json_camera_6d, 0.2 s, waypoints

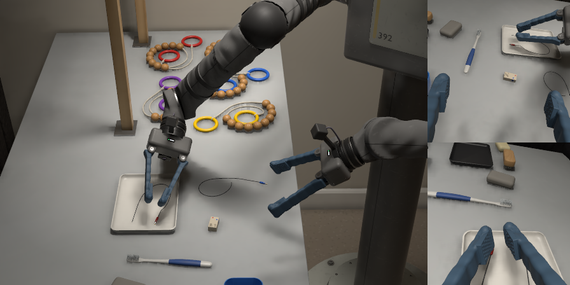R -132 127 1624, -19 88 -43, -95 -28 -15, 14. L 132 95 1498, -81 42 41, 9 -60 79, 124. Camera 1146, -3 -79 -61
{"right": {"position": [-0.132, 0.127, 1.624], "rotation": [0.247, -0.376, -0.893, -0.950, -0.277, -0.146], "gripper": 0.014}, "left": {"position": [0.132, 0.095, 1.498], "rotation": [-0.578, -0.680, -0.451, 0.091, -0.603, 0.793], "gripper": 0.124}}

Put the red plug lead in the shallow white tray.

{"right": {"position": [-0.124, 0.055, 1.613], "rotation": [0.331, -0.349, -0.877, -0.924, -0.310, -0.226], "gripper": 0.054}, "left": {"position": [0.132, 0.096, 1.498], "rotation": [-0.578, -0.680, -0.451, 0.090, -0.603, 0.793], "gripper": 0.124}}
